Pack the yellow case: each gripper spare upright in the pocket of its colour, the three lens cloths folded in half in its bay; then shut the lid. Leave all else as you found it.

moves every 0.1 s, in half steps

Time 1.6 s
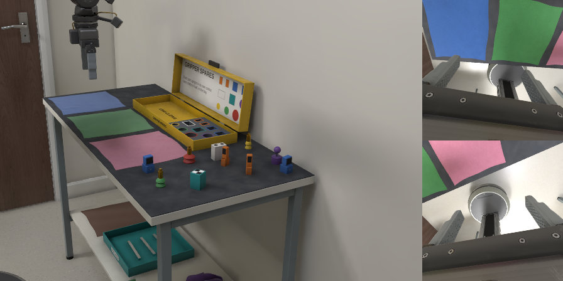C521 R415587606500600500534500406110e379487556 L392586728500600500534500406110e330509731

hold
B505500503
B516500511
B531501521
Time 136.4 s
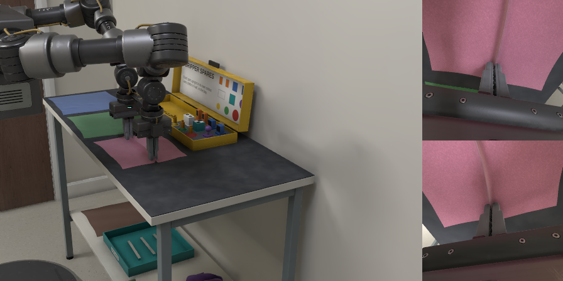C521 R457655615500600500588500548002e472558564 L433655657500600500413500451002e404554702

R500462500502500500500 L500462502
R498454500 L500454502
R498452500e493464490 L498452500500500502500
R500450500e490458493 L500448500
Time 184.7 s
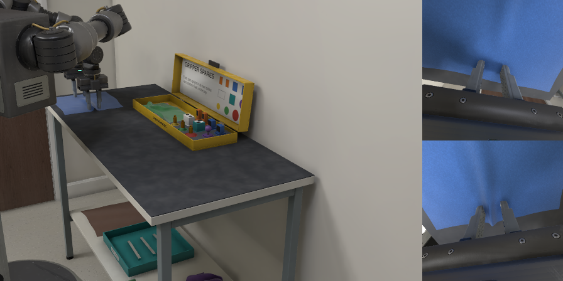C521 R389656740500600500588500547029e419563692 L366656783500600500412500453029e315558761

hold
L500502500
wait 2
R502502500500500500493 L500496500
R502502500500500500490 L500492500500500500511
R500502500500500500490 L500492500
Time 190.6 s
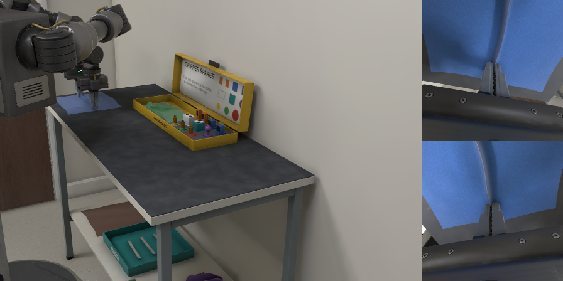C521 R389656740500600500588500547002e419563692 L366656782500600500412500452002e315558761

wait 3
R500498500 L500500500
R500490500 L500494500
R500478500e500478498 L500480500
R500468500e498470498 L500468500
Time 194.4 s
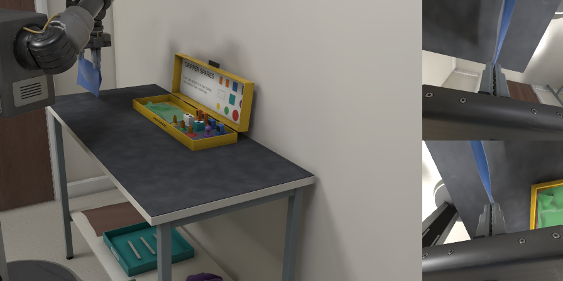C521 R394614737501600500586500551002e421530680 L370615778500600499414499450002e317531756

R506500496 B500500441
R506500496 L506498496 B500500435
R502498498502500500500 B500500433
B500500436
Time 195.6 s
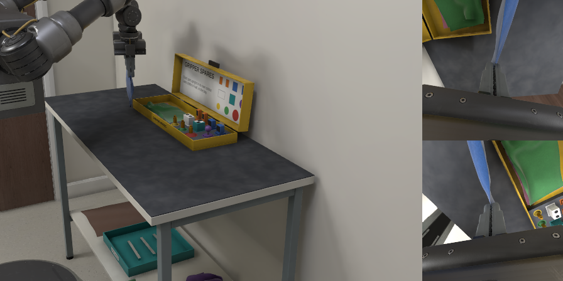C521 R431614707501600500598499518002e436530646 L422615754499600500402499483002e362531753

hold
hold
hold
hold
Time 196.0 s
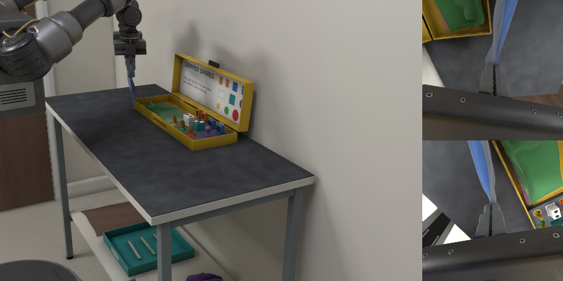C521 R431614707500600500598500518002e436530646 L422615754499600500402499483002e362531753

hold
hold
hold
hold
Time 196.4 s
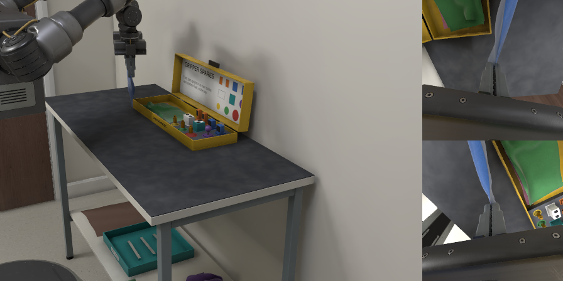C521 R431614707500600500598500518002e436530646 L422615754499600500402499483002e362531753

hold
hold
hold
hold
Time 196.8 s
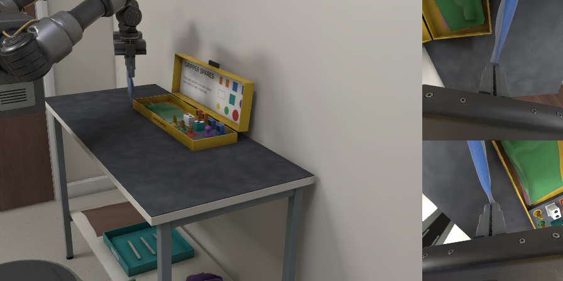C521 R431614707500600500598500518002e436530646 L422615754499600500402499483002e362531753

hold
hold
hold
hold
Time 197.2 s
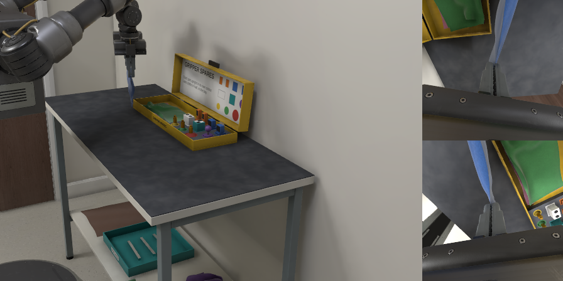C521 R431614707500600500598500518002e436530646 L422615754499600500402499483002e362531753

hold
hold
hold
hold
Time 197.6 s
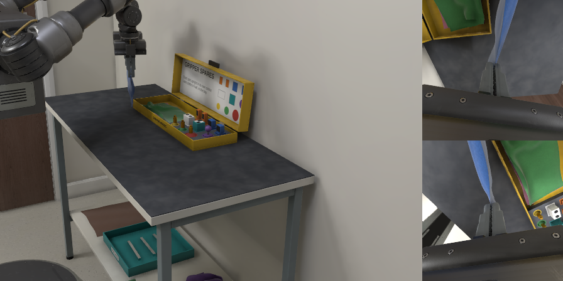C521 R431614707500600500598500518002e436530646 L422615754499600500402499483002e362531753

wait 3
R508500498500498498500 L504500496500498498500
R518500495500496496500 L510498493500496496500
R535498490502492492500 L521498487502492492500
R549498485505488490500 L529498482505488490500
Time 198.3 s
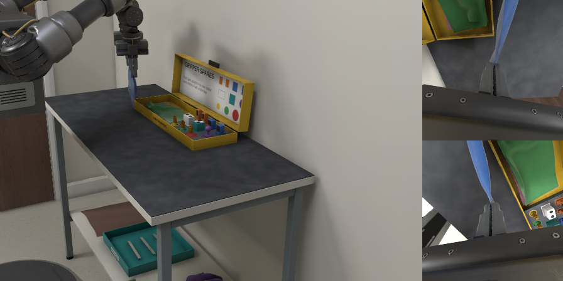C521 R434614706503600501598497521002e436529645 L425614753502600500402502480002e363532753

R561498484505486488500 L538498476505484486500
R565498482505484486500 L544496471505482484500
R567496484503484486500 L548496471505482482500
R567496484503484486500 L548496473505482482500
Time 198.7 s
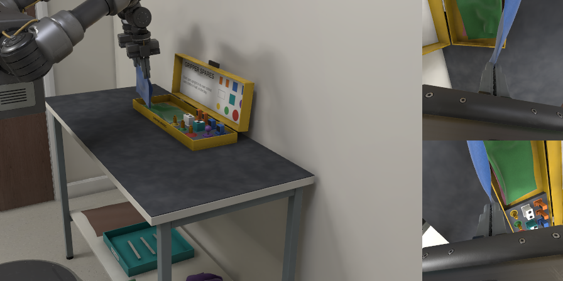C521 R445614703510599504595489530002e441528640 L432614748510599504405511470002e365533751

R569498486505484484500 L549498481505484482500
R569500492507486484500 L551500489507486482500
R568502500507488482500 L554504497507488482500
R570506508507490482500e508502493 L556506503507490482500
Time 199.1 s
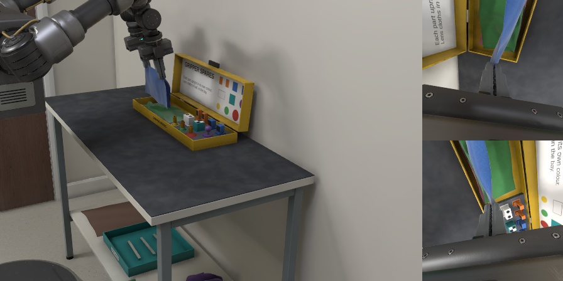C521 R461614701521597510589476540002e445527635 L443614745523597511412525460002e369535749

R567508514507492482500e506506496 L555506511507492482500
R567506518509494483500e508510497 L553506513509494483500
R563506516509494483500e510512497 L547506511509496485500
R557504514509494485500 L542504507507496486500
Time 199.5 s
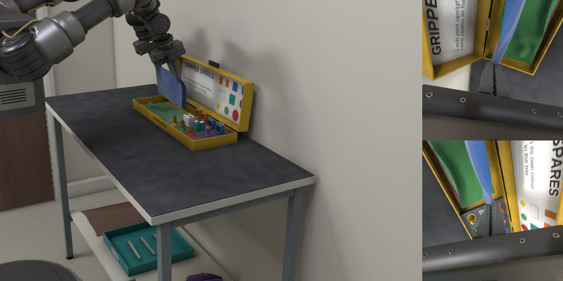C521 R473615704531594516584465542002e447529635 L453615747532593517417536457002e373538747

R543502511507496488500 L530502504505496490500
R528502506504498492500 L518500505502498492500
R512502505 L508500502
hold
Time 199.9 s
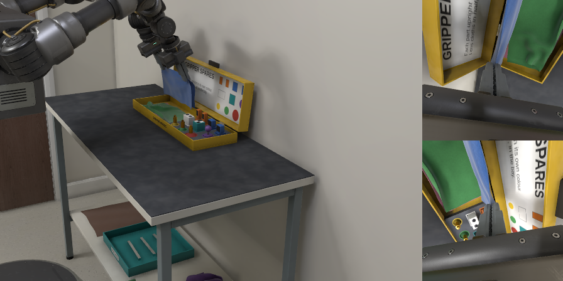C521 R481616706537591520580458543002e448531635 L459616748538591520420543457002e374539746

hold
hold
hold
hold
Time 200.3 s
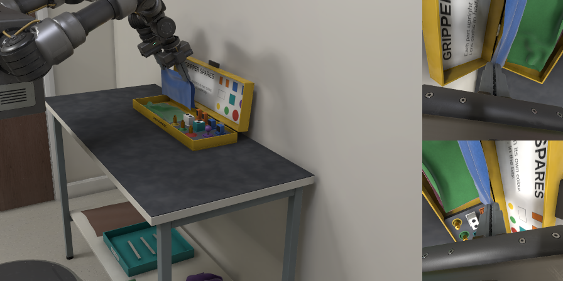C521 R481616706537591520580458543002e448531635 L459616748538591520420543457002e374539746

hold
hold
hold
hold
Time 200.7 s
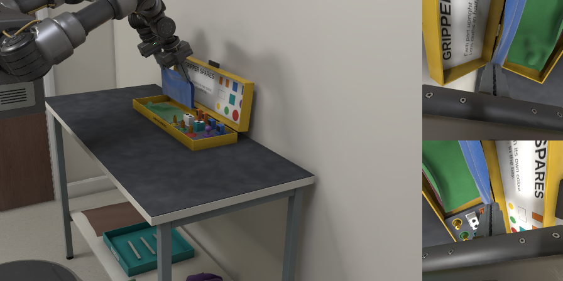C521 R481616706537591520580458543002e448531635 L459616748538591520420542457002e374539746

hold
hold
hold
hold
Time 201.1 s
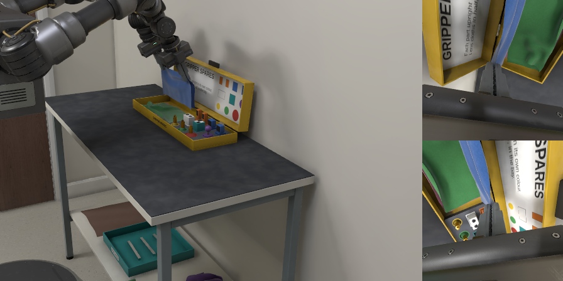C521 R481616706537591520580458543002e448531635 L459616748538591520420542457002e374539746

hold
hold
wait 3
R506504500 L506506502
R512510503 L512512505
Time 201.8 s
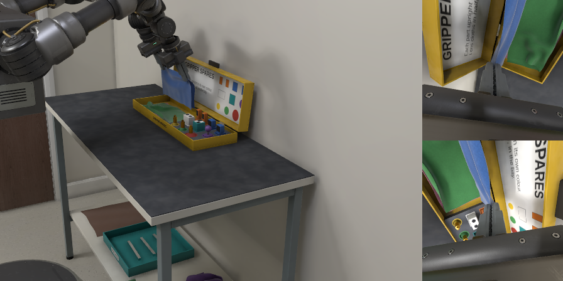C521 R482616706537591520580458543002e448531635 L459616748538591520420542457002e374540746

R522520507 L520520507502498502500
R525526512 L525526510
R523530509500498498500e509536511 L525528510
R518528507e512534507 L518530507
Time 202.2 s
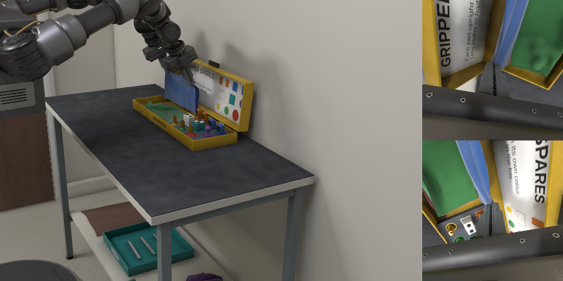C521 R486621708537591520580458543002e449536637 L464621750536591521420542457002e379544742

R508528502 L508528504500500498500
R500524498 L498526500
R490522493502500498500 L490524495502500496500
R485520491502500494500 L485518491502500494500
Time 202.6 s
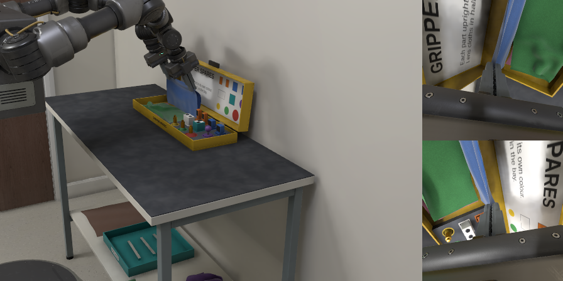C521 R487626708538590521579457543002e451541637 L464626750537591521420542457002e379548743

R477518489504500492500 L479516489504500492500e481500523
R475516486504500492500e513506487 L475516486504500492500e479496523
R475516486505500490500e517514485 L473518486505500490500
R475520486505500490500 L475518486505500490500
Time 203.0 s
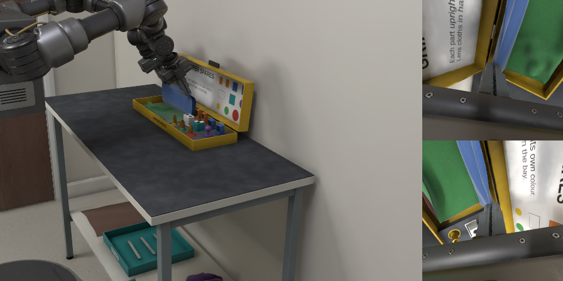C521 R483629706542588523577452542002e453542634 L460630748542588523423548458002e375548748

R475522486507500488500 L475520486507500488500
R475520486507500488500 L475520486507500488500
R475520484507500488500 L473522486507500488500
R475520486507500488500 L475522486507500488500
